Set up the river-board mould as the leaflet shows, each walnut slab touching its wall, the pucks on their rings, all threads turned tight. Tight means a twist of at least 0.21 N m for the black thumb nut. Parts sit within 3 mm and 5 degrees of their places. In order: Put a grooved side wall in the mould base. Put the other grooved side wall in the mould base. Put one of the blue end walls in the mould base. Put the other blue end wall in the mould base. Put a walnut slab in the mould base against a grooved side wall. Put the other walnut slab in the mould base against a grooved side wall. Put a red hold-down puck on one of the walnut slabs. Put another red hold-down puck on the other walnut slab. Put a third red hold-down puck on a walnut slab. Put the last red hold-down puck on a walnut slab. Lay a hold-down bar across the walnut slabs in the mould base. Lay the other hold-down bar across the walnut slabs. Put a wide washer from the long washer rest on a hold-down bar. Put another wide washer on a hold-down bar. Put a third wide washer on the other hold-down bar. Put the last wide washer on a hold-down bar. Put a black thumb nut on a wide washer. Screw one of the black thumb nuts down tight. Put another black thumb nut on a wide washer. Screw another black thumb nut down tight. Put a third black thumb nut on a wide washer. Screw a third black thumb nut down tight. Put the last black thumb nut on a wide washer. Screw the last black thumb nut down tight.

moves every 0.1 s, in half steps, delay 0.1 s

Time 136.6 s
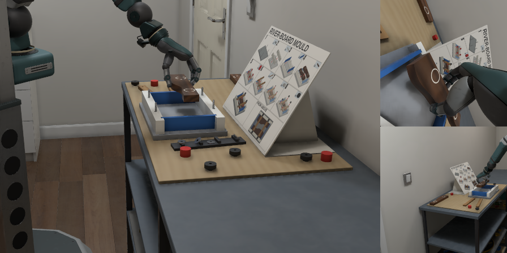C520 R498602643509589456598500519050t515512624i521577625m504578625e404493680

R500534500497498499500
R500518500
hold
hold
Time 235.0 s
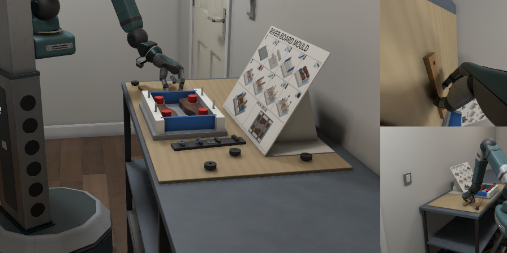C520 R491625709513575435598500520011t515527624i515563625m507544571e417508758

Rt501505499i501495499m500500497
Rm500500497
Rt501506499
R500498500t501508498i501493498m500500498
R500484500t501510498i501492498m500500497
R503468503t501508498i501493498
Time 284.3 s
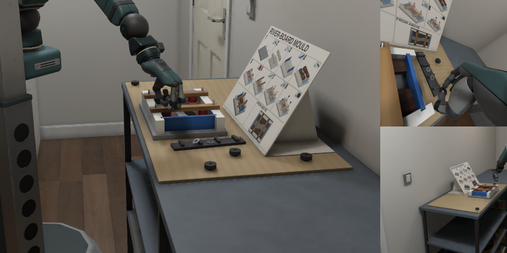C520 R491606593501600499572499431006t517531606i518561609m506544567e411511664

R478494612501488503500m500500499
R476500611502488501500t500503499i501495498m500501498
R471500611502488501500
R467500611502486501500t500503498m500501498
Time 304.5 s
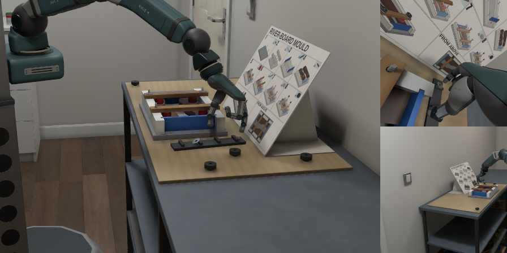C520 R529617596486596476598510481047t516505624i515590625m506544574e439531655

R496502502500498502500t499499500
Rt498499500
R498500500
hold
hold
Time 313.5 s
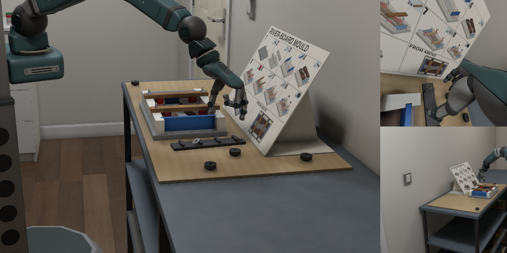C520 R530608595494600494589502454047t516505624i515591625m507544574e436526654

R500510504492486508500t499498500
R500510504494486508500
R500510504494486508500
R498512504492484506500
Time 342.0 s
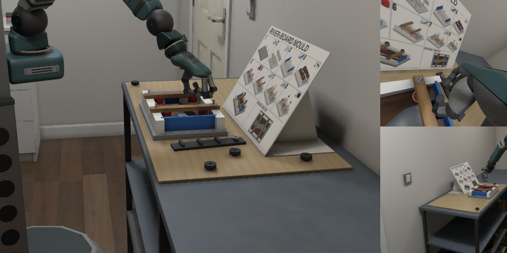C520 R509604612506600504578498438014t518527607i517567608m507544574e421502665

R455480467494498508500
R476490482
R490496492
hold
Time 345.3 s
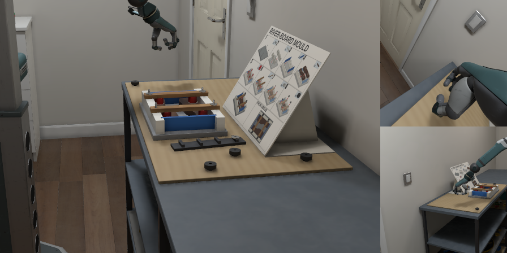C520 R478599754500600500587500548014t518527607i517567608m507544574e390498701

R500502500 B486498571
B487498565
R500500500 B488498561
B489498556
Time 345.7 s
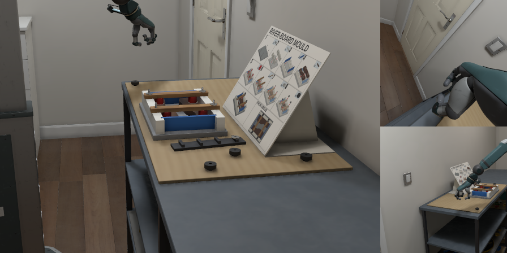C520 R457599773500600500576500565014t518527607i517567608m507544574e382498703

B490498550
R500500500 B491498544
R502500500 B493498538
B494498532
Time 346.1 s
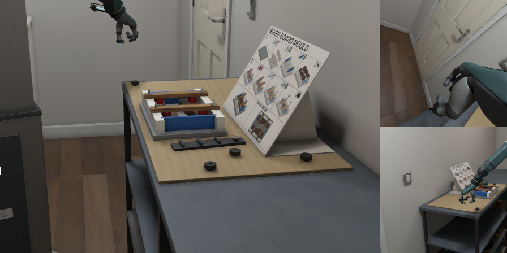C520 R440599784500600500565500576014t518527607i517567608m507544574e376498704

R500500502500500500500 B495498526
R500500500 B497498519
B498498512
hold
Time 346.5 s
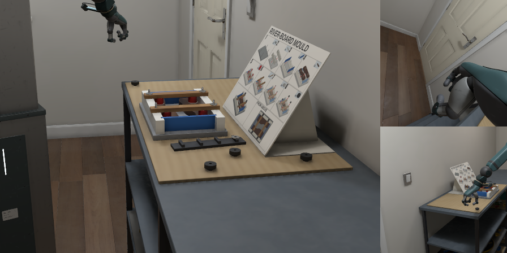C520 R432599788500600500559500581014t518527607i517567608m507544574e373498704

R500500500 B494498499
B486499488
B475499475
R504498496 B466500461
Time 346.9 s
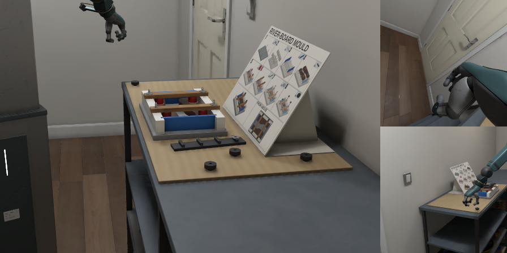C520 R430599789500600500558500581014t518527607i517567608m507544574e374498702

R502500498 B457501450
R502500498500502500500 B449502440
B442503435
B436505431
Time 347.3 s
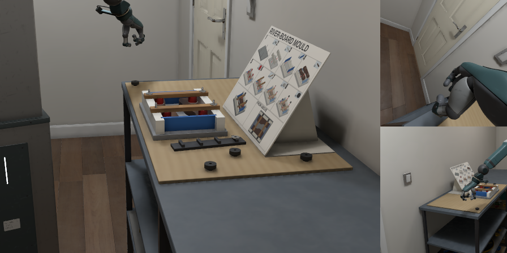C520 R454600764500600500566500575014t518527607i517567608m507544574e388498685

B432505428
B429506428
B427507428
B427507428
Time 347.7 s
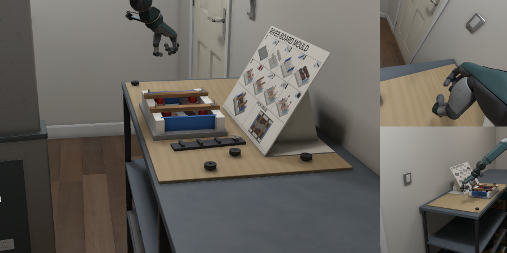C520 R487599719500600500579500561014t518527607i517567608m507544574e408498653

B428507433
B430506437
B434506441
B439505447
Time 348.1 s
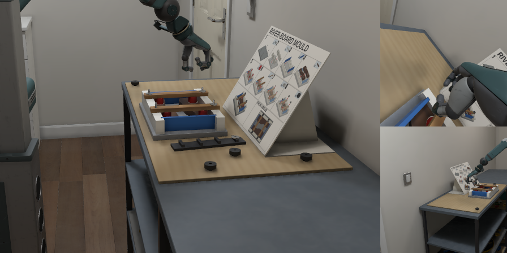C520 R512599664500600500590500544014t518527607i517567608m507544574e422498615

R500500500500500500500 B445505454
R498500501 B453504462
R498500501 B462503470
B471503479
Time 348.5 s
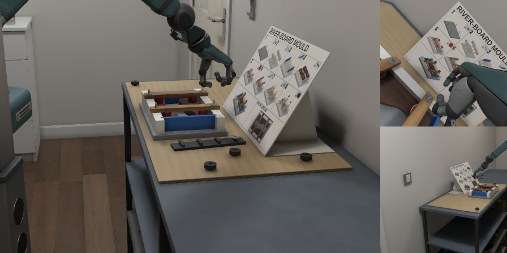C520 R524599619500600500595500530014t518527607i517567608m507544574e428498584

B480502486
R501500502 B490502495
R500500503
hold
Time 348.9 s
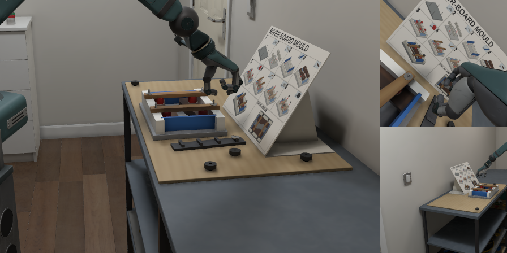C520 R526599603500600500597500526014t518527607i517567608m507544574e428498573

hold
hold
hold
hold
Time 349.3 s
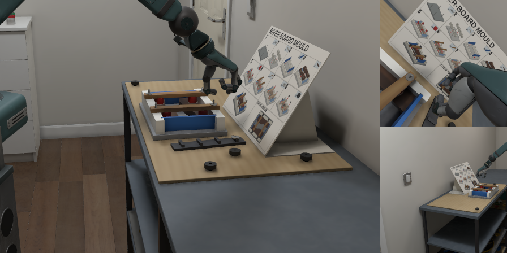C520 R526599603500600500597500526014t518527607i517567608m507544574e428498573

hold
hold
hold
R512520486500504500500t500499500i500501500 B500500500
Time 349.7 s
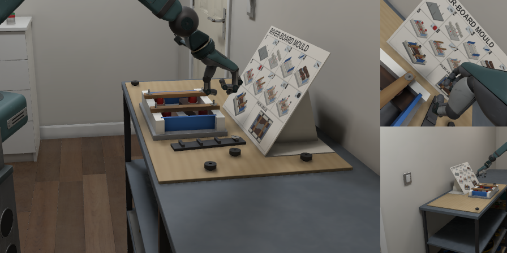C520 R526599603500600500597500526014t518527607i517567608m507544574e428498573

R524542469500506500500
R535560454500508500500
R537566447500510500500
R532556454500510500500
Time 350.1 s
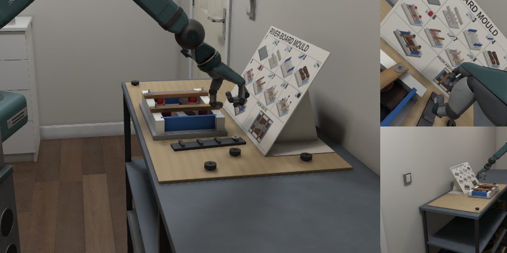C520 R532608597499600500598501521015t518526607i517568608m507544574e433503572

R523542464
R512522480499504498500
hold
hold
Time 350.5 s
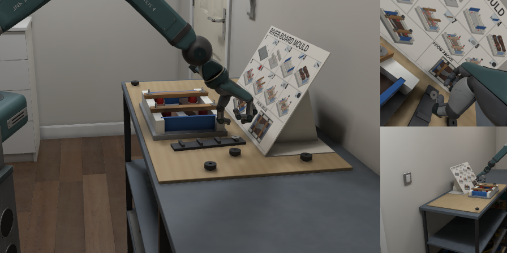C520 R536616591499600500599500517015t518526607i517568608m507544574e440509570

R499500498500500500500
R500504500
R500522500
R500540503
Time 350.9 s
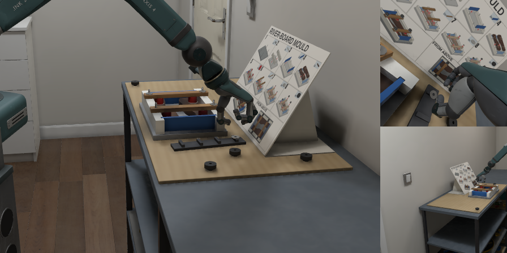C520 R536616590500600500599500517015t518526607i517568608m507544574e440509570

R501544502
R501534502
R500524500
R500516500
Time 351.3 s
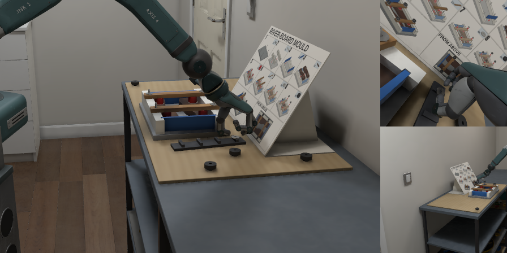C520 R536625591499600500599501517015t518526607i517568608m507544574e443513571

R500510500
hold
hold
Rt500505500i500495500
hold
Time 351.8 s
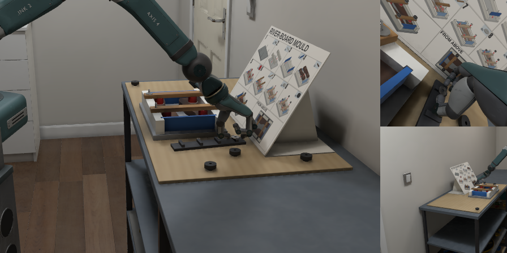C520 R536626591500600500599500517015t518526607i517568608m507544574e444514571

Ri501495500
Rt500502500i501495500
Ri501495500
Rt500498499i500499499
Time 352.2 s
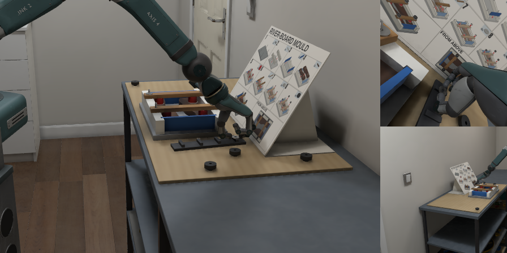C520 R536626591500600500599500517008t518530607i518563608m507544574e444514571

Rt500500498i500499498m500500498
Rt500502498i500499498m500500497
Rt500503499i500497499
Rm500500497
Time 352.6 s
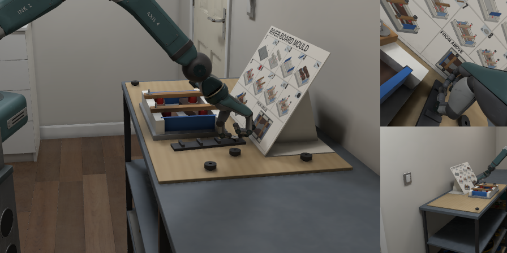C520 R536626591500600500599500517008t518530605i518561607m507544572e444514571

Rm500500497
Rm500500497
Rm500500497
R500500500m500500497
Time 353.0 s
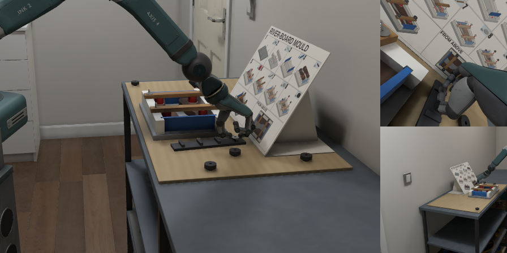C520 R536626591500600500599500517007t518531606i518561607m507544569e444514571

R500494500
R498488501m500501498
R496482501
R492480503499498498500
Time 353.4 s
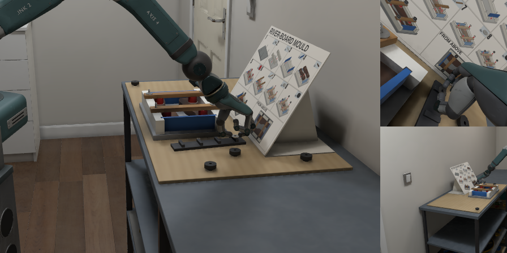C520 R536625591500600500599500517007t518531606i518561607m507544566e443514571

R477476510
R457470516500496500500
R433464522500494500500
R418458529500492500500
